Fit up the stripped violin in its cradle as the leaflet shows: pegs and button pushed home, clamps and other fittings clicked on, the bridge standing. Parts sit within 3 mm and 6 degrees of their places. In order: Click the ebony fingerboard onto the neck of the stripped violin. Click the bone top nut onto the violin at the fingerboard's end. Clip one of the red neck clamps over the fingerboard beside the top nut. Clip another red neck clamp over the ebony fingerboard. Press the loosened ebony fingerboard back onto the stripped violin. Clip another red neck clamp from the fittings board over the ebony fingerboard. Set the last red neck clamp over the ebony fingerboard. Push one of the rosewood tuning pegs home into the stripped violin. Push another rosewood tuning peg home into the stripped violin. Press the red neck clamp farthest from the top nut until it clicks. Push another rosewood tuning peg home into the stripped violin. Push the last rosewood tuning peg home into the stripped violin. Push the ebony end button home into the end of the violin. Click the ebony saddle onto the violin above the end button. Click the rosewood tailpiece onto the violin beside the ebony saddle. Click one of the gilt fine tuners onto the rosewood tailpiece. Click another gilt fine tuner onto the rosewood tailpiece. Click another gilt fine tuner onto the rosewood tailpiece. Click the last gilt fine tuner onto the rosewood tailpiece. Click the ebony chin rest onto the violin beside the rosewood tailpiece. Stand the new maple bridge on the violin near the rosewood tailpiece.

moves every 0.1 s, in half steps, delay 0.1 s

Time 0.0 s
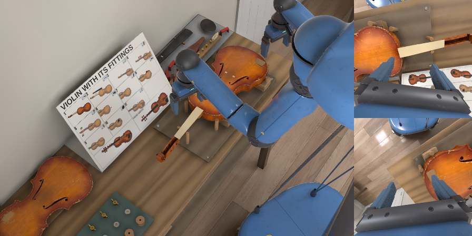C555 R580855571500600500415500448094e638817519 L496855507500600500415500448094e553821456

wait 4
B500500501
B500500507
B501501517
B502501528
B503502539
B504502549
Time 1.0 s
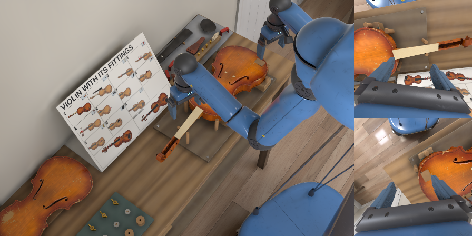C555 R574855569500600500417500444094e634817520 L494855501500600500417500444094e553821453

B504502557
B505503564
B505503570
B505503574
B505503577
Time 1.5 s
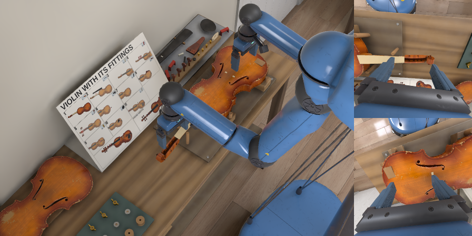C555 R546855555500600500432500426094e616817521 L483855471500600500432500427094e552821437

B505504577
B505503576
B505503573
B505503569
B505503563
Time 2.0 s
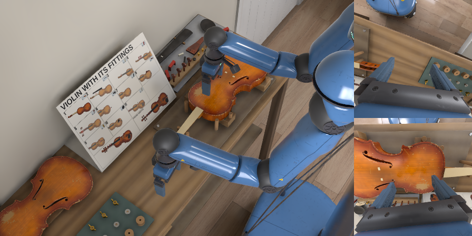C555 R517855528500600500456500410094e593817516 L481855429500600500456500410094e556821417

B504502556
B503502547
B502501537
B502501526
B501500515
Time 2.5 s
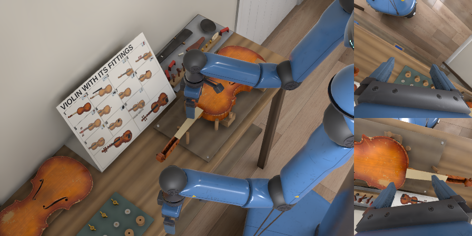C555 R502855505500600500475500403094e579817508 L486855401500600500475500403094e562821404

hold
hold
hold
hold
hold
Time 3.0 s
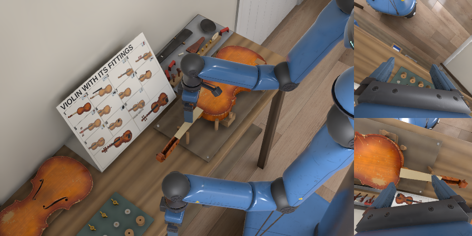C555 R500855503500600500478500403094e577817507 L487855398500600500478500403094e563821403

R494486514500500508465 L494494514506514504468
R487472534500498514500 L487488534512530510500
R475460563502486518500 L483482548516542514500
R466454589504472518500 L483478554518550516500
R460462605508458508500 L481476558520552518500
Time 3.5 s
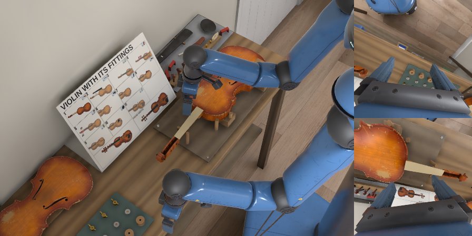C555 R497849510491600500482499402089e578818510 L485853404495600508459505409094e563821403

R456474609510448498500 L481478558520552518500
R454484607508442492500 L479478556520552516500
R456488605508440488500 L479478558522552516500
R456486607506440488500 L483478558522552518500
R458482607504440490500 L485476556520550518500
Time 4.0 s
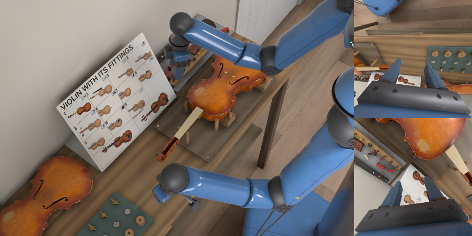C555 R485843539492600502531504405059e564810521 L479846420489594531419510442062e560820404

R458478607502440492500 L485474556520550516500
R458478609502442494500 L485474558520552516500
R456484609502452498500 L485476556520552518500
R458490603502464500500 L487478556520552518500
R470500573502480500500 L487476554520552516500
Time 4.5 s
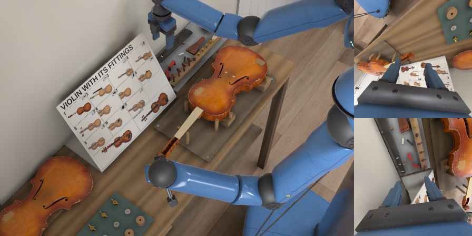C555 R474838569499600501575501434059e547791537 L475840436496585553401502490062e553817405

R485510538 L489474554522552516500
R494512512 L489474552522550518500
L489476550520550518500
L491480544516544514500
L493484536514534512500
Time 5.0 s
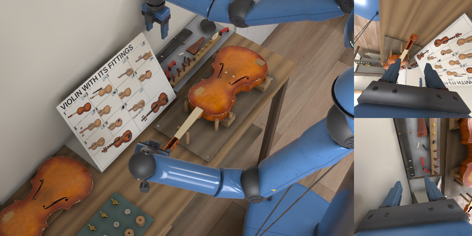C555 R469839580499600501581502441059e542781544 L472834451514574566408484537062e541811407

R500500500 L496490520508520506500
L500496506502506502500
hold
hold
hold
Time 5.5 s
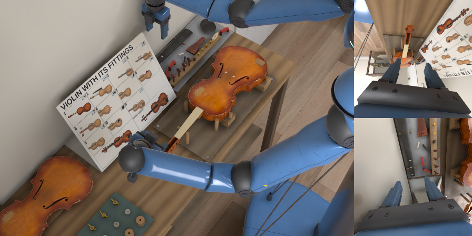C555 R469839580499600501580502441059e542781544 L471831456521570568417476550062e536808409

hold
R500504500 L500502500
R500514500e502516500 L500512500e500512500
R500526500e502532500 L500526500e498528500
R500538500e500542500 L500540500e500540500
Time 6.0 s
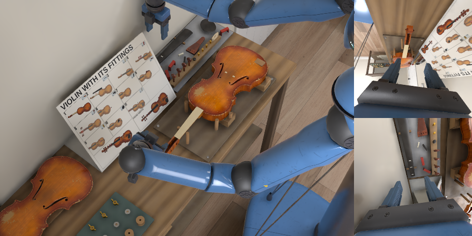C555 R469841580498600501580502441059e542782544 L471833456521570568417476550062e536809409

R500548500e500544500 L500548500e500544500
R500554500e502544500 L500554500e502544500
R500548500e502542500 L500548500e500542500
R500538500e500542500 L502540500e500540500
R500540500e500542500 L502540500e500542500
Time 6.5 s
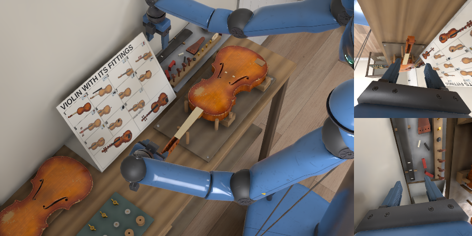C555 R469854580499600501580502441059e542794544 L470846456521570568417477550062e536821409

R502540500e502544500 L500540500e500542500
R502540500e502544500 L500540500e498540500
R500540500e502542500 L500538500e500540500
R500540500e500542500 L500540500e500540500
R500538500e500542500 L500540500e500542500
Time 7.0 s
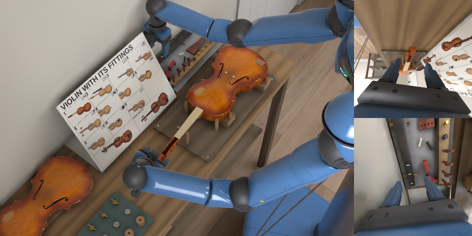C555 R469865580499600501580502441059e542805544 L471857456521570568417477550062e536832409

R500532500e500544500 L502532498e498540500
R500518500e500532500 L502518498e498530500
hold
hold
hold
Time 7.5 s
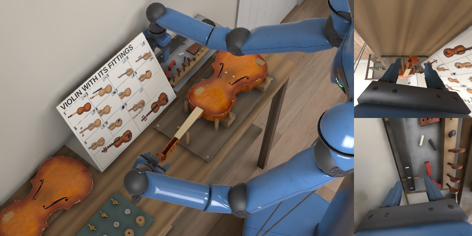C555 R469872580499600501580502441059e542814544 L470864456521570568417477550062e536841409

hold
hold
hold
hold
hold
R504512506500500502500
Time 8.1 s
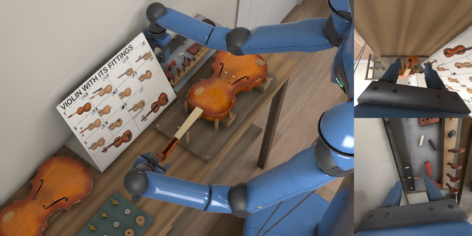C555 R469872580499600501580502441059e542814544 L471864456521570568417477550062e536841409

R508524510500502502500
R508538508
R502542504
R500536500
R500524500 L500500500
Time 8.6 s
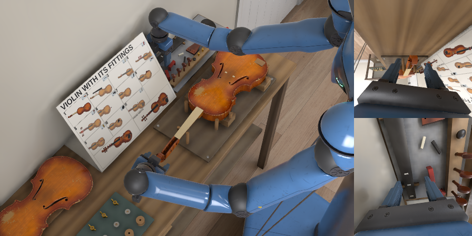C555 R470880581498600501580502440059e543815544 L471864456521570568417477550062e536841409

R500512500
R500502500
hold
R502500498500500500460
hold
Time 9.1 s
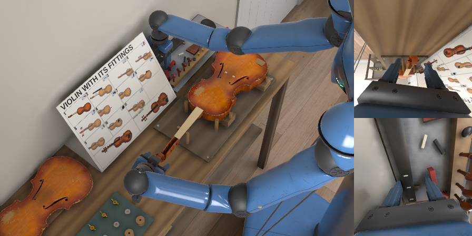C555 R470883581498600501580503440059e542814545 L471864456521570568417477550062e536841409

R500500500
hold
hold
hold
hold
hold
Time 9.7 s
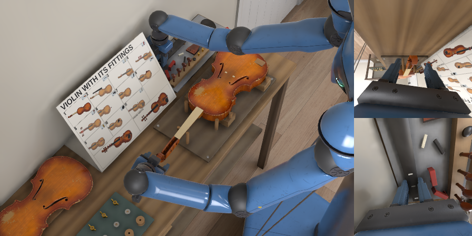C555 R470883581498600501580503440027e542814545 L471864456521570568417477550062e536841409

R500496500 L500496500
R500486500e500488498 L500486500e500486500
R500472500e500472498 L500472500e500472500
R502460500e500464498 L502462500e500462500
R502450500e502464498 L502452500e498458500
R502450500e502462498 L502452500e498458500
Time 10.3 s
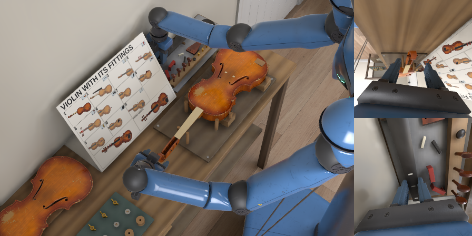C555 R470877581498600501580503440027e542809545 L470859456521570568417477550062e536836409

R500454500e500460498 L500454500e498458500
R500462500e500460498 L502462500e500460500
R500462500e500460498 L500462500e500460500
R500460500e500460498 L500462498e500460500
R502458498e500462498 L502460498e500460500
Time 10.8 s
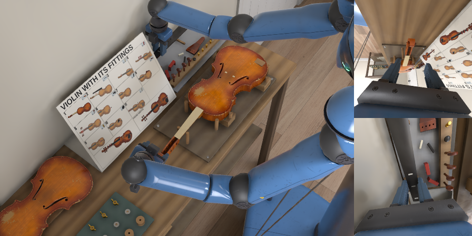C555 R470865582498600501580503440027e543798545 L471846456521570568417477550062e536824409

R502456498e500460498 L502458500e500460500
R500460500e500458500 L502460500e500458500
R500460500e498458500 L500460500e500458500
R500458500e500460500 L500460500e500458500
R500460500e500460500 L500460500e500460500
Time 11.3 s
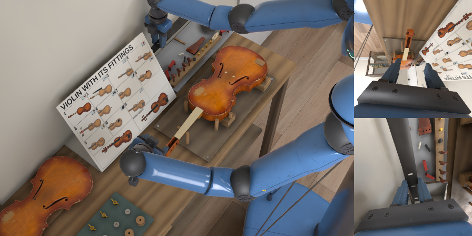C555 R470854581498600501580503440027e543787544 L471835456521570568417477550062e536813409

R502470500e498458500 L500470500e502462500
R502484500e498470500 L502484500e502472500
hold
hold
L498498500
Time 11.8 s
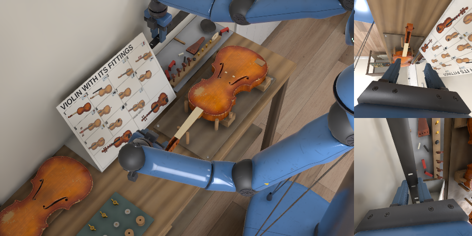C555 R470848581498600501580503440027e542779545 L471829456521570568417477550062e536805409

hold
hold
R516496490502500500500 L502516500500500498500
R531496475 L500540500498500496500
R549498455502500498500 L500568502498502492500
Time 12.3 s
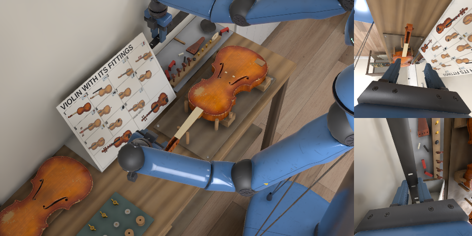C555 R471848581498600502580503440027e544782544 L470831456522570568417477550062e536806409

R561498439502500496500 L500588502496502490500
R560502423504500496500 L498598502496500490500
R556504413 L498600504496500490500
R548506409502500496500 L500594508496500492500
R540510407502500496500 L504586514496500494500
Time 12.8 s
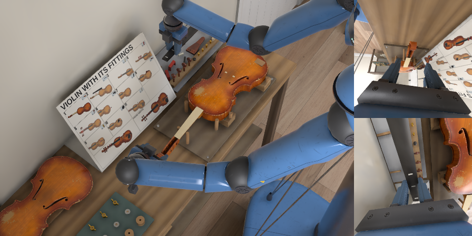C555 R486848563499600505580504440027e560802531 L470854457529570566416486552062e532803410

R536512405504500496500 L510568522
R534512403 L515548530
R530512401502500500500 L515532526498500500500
R526512401504500502500 L510520518498500500460
R522512402 L506510510500500500460
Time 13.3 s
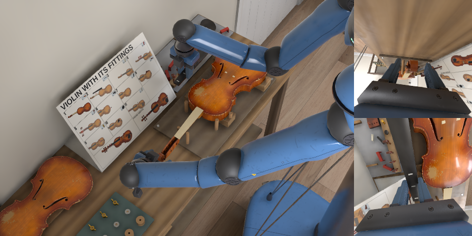C555 R496851537501600507580504440027e571812518 L473871463532570564416490553062e526798414

R518514402502502500500 L502502504500500500460
R510516400502502498500
R502516400502500496500 L500498500500500500460
R492518404502500494500 L500500498500500500460
R484520410502500494500
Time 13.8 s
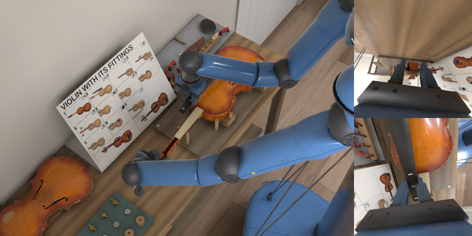C555 R499855510502599511579505439027e576815508 L474873465532570564416490553039e526797415

R485522434500500494500
R491524464
R496516486
L500498500
hold
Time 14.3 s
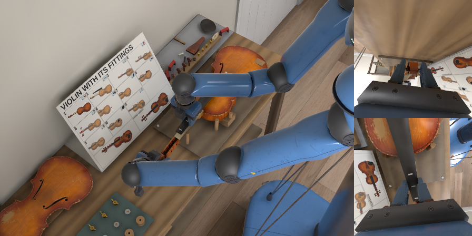C555 R497861495506599511579502439027e571812502 L474873465532570564416490553039e526797415

hold
hold
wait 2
R502506502
R502514502502502498500
R502518500
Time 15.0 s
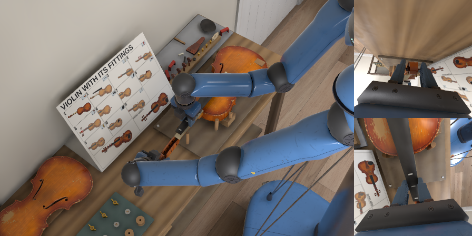C555 R497862495505599511579502439027e572812502 L474873465532570564416490553039e526797415

R500514500
R500512500
R502512500
R502514502 L500498500
R502518502 L500496500
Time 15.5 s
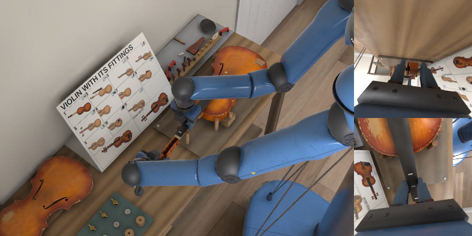C555 R497865495506599512579502438027e571812502 L474873465532570564416490553039e526797415

R502518502
L498494500
hold
hold
R502510502 L498496500
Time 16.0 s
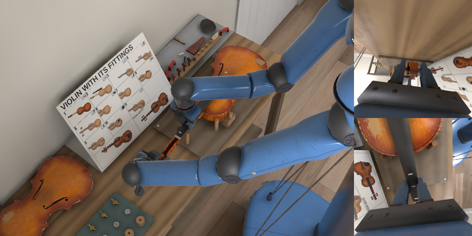C555 R497866495507599512579502439027e571812502 L474873465531570564415490552039e526798415

R502506502 L498498500
R502500502 L500500500
R502494502
hold
L500500498
hold
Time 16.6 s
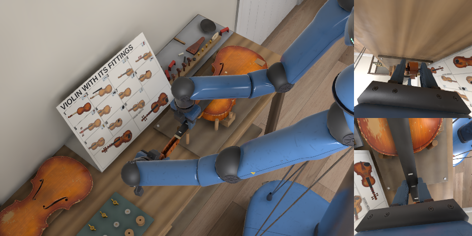C555 R497866495506599511579502438027e571812502 L473872465532570564416490553039e526797415

hold
hold
R502498500500500500510
R502498500500500500506
hold
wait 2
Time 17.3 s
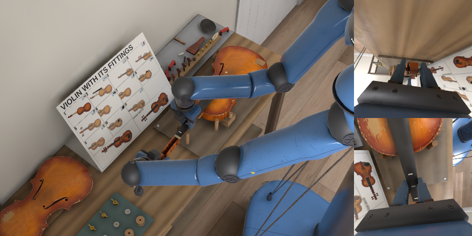C555 R497866495506599511579502438028e572812502 L473872465532570564416490553039e526797415

hold
hold
hold
R500482500
R500464506500504502503
R499460536500520506500
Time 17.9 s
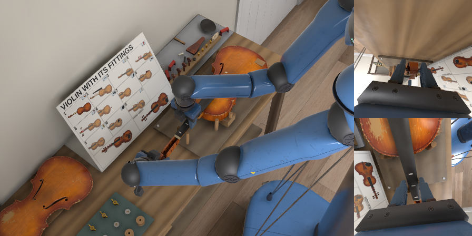C555 R497863495506599511578502438033e572812502 L473873465532570564416490553039e526797415

R495466570500536510500
R494480592500548514500
R494492600500554516500
R492498602502556516500
R492502602502556516500
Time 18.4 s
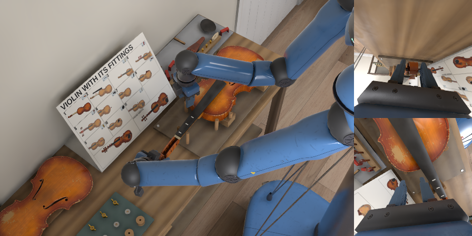C555 R495857517499599510547510412036e574814509 L473873465532570564416490553039e526797415

R492504602500556516500
R494506602500556516500
R494508602502556516500
R492508602502556516500
R492506602502556516500
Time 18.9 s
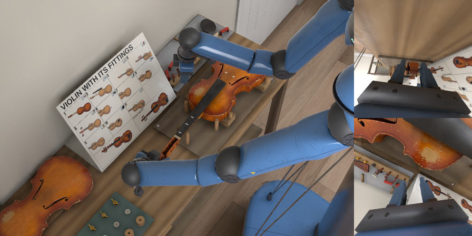C555 R493858545490599514494514401036e576814517 L473873465532570564416490553039e526797415

R494504602502554516500
R494506600500554518500
R492510600500556518500
R492518602502556516500
R492522602502554516500
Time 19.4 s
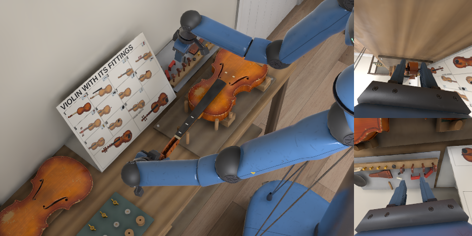C555 R491861573484596522442509419036e573811526 L473873465532570564416490553039e526797415

R494536598500554516500
R494546590500550514500
R495544562502534510500
R499534530502516506500
R500518508502506502500
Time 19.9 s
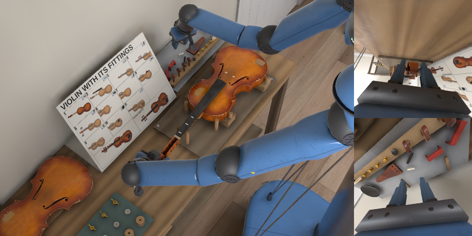C555 R489872596484594529414500450036e567805537 L473873465532570564416490553039e526797415

hold
hold
hold
R500500500
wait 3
R500512500
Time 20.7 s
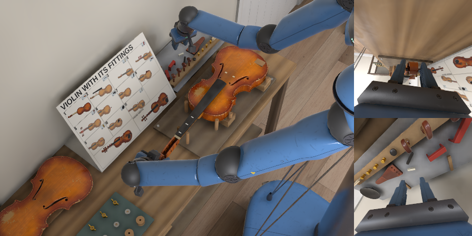C555 R489873596484594530413501451036e566805537 L473873465532570564416490553039e526797415

R500528500
R500538500
R500540500498498502500
R502534498
R502522500500500500500
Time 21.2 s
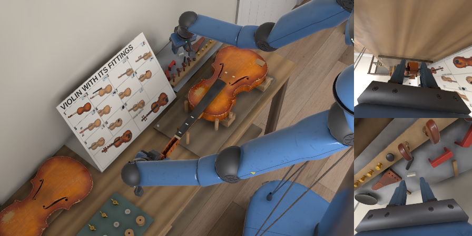C555 R489881596483594529413500450036e565803538 L473873465532570564416490553039e526797415

R500510500
hold
hold
R502498500500500500464
hold
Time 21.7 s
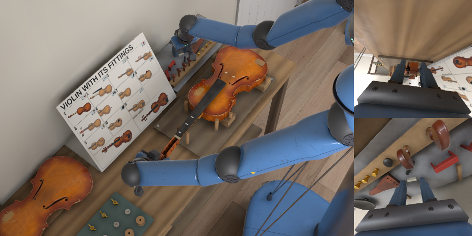C555 R489884596483594529413500450036e564802539 L473873465532570564416490553039e526797415

R500500500
hold
hold
hold
hold
